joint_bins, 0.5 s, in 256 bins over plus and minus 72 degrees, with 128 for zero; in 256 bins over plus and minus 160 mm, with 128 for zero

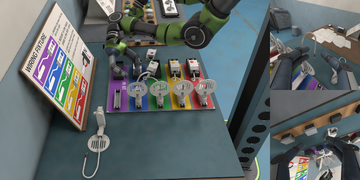R joints 25 7 79 -137 70 -14, 506 -264 69, -13 63 -77, -98 4 20, 58, tips 0 -38 145, 12 37 147, -12 37 146. L joints -24 20 65 105 111 28, 465 224 208, -59 72 -36, 75 66 9, 30, tips 0 24 146, 12 -23 147, -12 -23 146. Torso joints 743. Base. Camera 339 898 764, 12 -72 -69, -99 -14 -3

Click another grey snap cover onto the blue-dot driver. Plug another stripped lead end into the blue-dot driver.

128 130 122 129 126 125 117 128 128 128 128 128 128 128 128 128 128 123 133 127 126 128 41 128 124 128 128 132 128 128 131 127 128 128 128 128
